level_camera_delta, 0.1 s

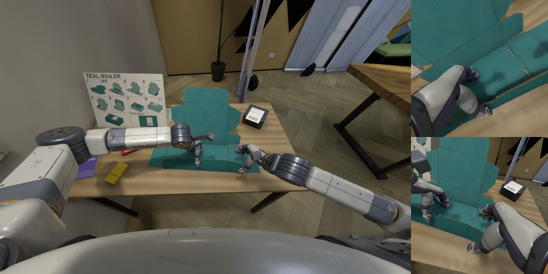R 141 513 276, -47 88 5, 10 0 100, 76, tips 15 1 124, 21 92 125, 4 92 125, -13 93 121, -27 94 107. L -30 587 335, 17 93 -32, -8 -31 -95, 82, tips 15 2 124, 21 -95 125, 4 -95 124, -11 -100 120, -28 -93 108. Base. Head 0 52. Camera 1400, 0 79 62, 100 0 0

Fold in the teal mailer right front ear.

R500501501500500500499t500501501i500500500m500501500r500501500l500500501 L500514490492500499501t500500500i500500500m501498501r499508502l500500501 B500500500
